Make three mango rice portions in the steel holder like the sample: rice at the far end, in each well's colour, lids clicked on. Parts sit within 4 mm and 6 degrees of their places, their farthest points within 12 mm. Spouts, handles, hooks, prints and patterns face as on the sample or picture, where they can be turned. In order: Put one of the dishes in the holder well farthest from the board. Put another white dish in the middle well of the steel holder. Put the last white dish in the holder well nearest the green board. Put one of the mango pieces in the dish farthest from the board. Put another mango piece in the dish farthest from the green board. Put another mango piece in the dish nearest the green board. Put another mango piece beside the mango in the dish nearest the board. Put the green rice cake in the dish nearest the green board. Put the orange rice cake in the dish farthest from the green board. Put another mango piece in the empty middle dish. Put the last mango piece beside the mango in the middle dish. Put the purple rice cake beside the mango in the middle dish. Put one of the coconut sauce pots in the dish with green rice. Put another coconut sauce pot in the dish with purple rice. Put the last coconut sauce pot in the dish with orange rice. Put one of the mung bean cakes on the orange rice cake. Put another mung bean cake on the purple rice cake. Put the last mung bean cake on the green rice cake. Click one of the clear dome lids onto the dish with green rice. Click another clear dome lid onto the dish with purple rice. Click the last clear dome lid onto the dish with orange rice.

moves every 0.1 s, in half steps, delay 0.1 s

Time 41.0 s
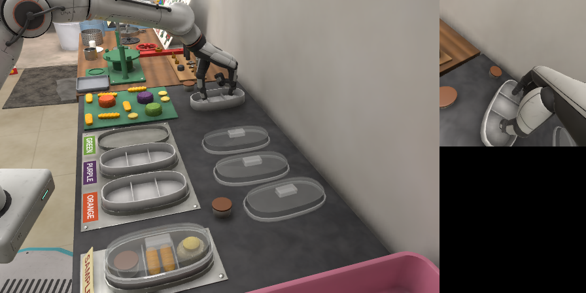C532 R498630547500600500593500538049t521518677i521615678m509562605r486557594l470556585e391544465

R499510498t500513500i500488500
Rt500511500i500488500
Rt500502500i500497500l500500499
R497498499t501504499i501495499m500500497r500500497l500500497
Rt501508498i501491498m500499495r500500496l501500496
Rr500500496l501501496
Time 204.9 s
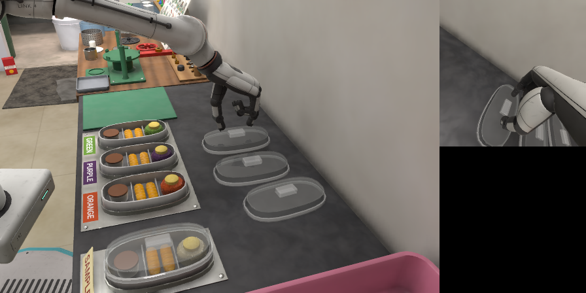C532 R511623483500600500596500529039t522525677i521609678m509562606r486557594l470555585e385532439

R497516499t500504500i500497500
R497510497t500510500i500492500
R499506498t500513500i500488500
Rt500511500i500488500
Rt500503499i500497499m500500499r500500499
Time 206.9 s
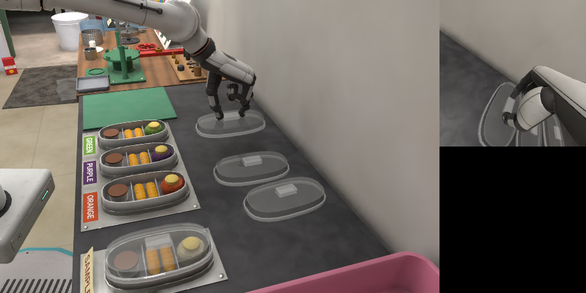C532 R505612483500600500596500529024t521536676i522599678m509563590r486559580l469559572e377528438

R388494502
R388498502
R385500501
R386500502
R386498502
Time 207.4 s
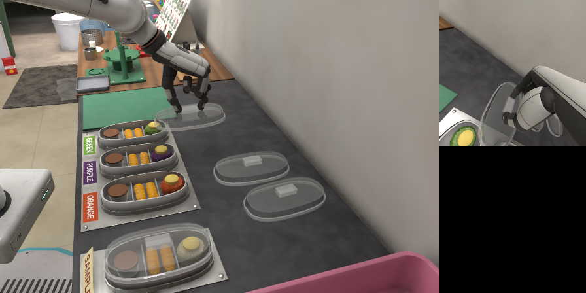C532 R473609484502600500596499529024t521536676i522599678m509564589r486560579l469559572e346522428

R386500502
R388504502
R394510501500498504500
R414518502
R440524501
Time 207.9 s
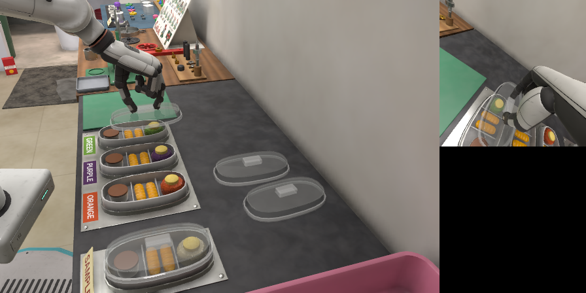C532 R443611485502600500595498530024t521536676i522599678m509564589r486560579l469559572e325526414

R470518500
R491506499
hold
R500500500
hold
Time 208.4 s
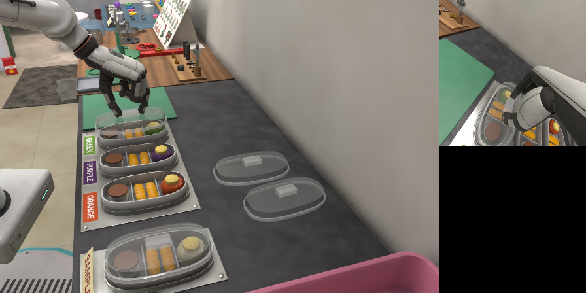C532 R437613485500600500595500530024t521536676i522599678m509564589r486560579l469559572e324527412

R500504500
R502508499t501507499r500501500
R502512499500502500500
R500510500
R500510500
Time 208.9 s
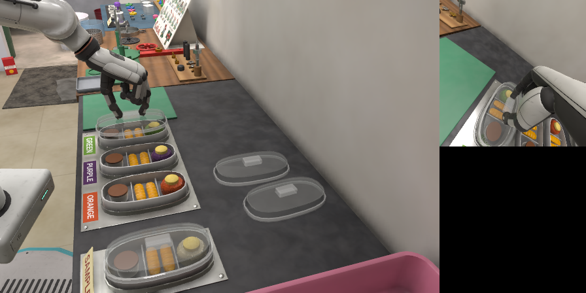C532 R437615485500600500596500529024t522536677i522599678m509564589r486561579l469559572e324526413

R499510498
R499510498
R499510498
R499510498
R501510497
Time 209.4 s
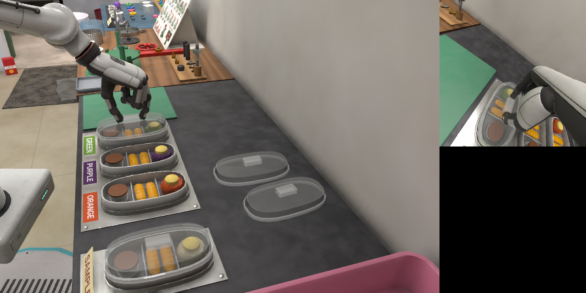C532 R437619485500600500596500529024t522536677i522599678m509564589r486561579l469559572e325526413

R502508499
R499500498
hold
R500500500
hold
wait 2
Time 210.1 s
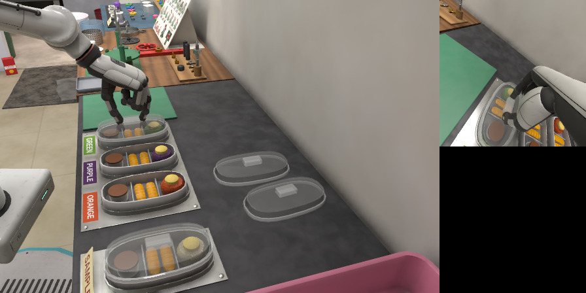C532 R437619485500600500596500529024t522536677i522599678m509564589r486561579l469559572e325526414

R500506500
R500510500
R499516498
R501520497
R499526498
R499530498
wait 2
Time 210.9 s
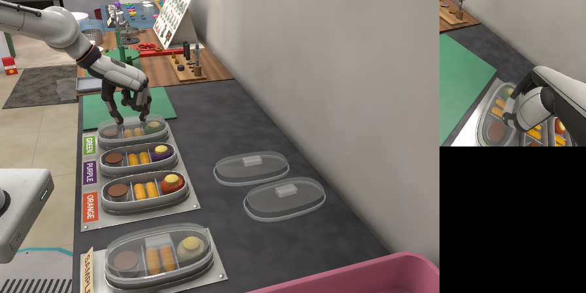C532 R437620485500600500596500529024t521535676i521598678m509564589r486561579l469559572e326526414

R498516496
R498506496t501506499i501496499
R499500498t500502500i500498500
R499496498t500499500i499500500
Rt500498500i500501500
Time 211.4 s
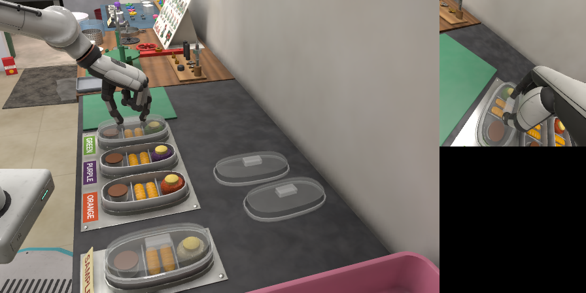C532 R437619485499600500596501529025t521535677i521599678m509564589r486561579l469559572e326526414

Rt500497500i500501500
Rt500497500i501502500
Rt500494500i500505500m500499503r500499502l500499502
Ri500505500m500499508r500496505
Rm500497511r500497509l500499506
Rm500498510r500499506l502496506
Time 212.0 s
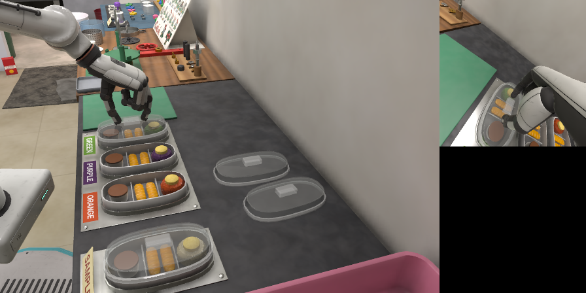C532 R437619485500600500596500529034t521529677i521604678m509563592r486559581l469558573e325526414

Rm500500508r500500504l501498508
Rr500500503
Rm500501503l500501504
Rr500500503l501500502
R502500499r500500503l501500502
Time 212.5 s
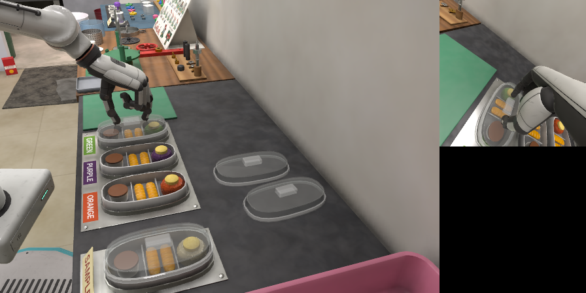C532 R437619485500600500596500529035t521527677i521606678m509562605r486557590l469556583e325526414

Rr500500503l501499501
hold
R499500498
hold
R499492498
R499476498
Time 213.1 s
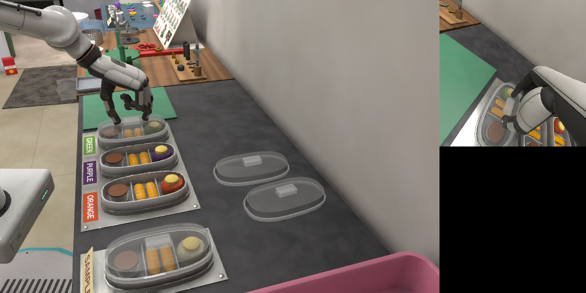C532 R438619485500600500596500529035t521527677i521606678m509562605r486557593l470555584e325526414

R514470492t500497500i500502500
R540478481
R567488469t500498500i500502500
R584496462
R592498457
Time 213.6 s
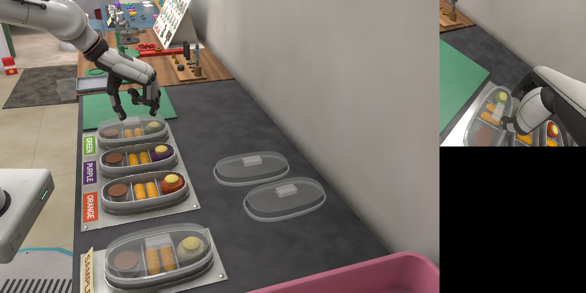C532 R446614481499600500596500529038t521525677i521607678m509562605r486557593l470555584e328525418

R594498456
R596498455
R592500457
R592500457
R594500454
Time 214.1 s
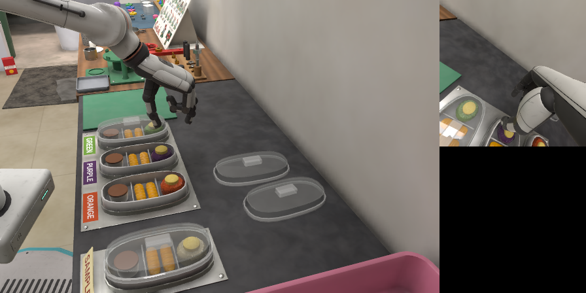C532 R474614469498600500596502529039t521525677i521608678m509562605r486557593l470555584e350522429

R594500454
R592500457
R593500459
R594500456
R591508457
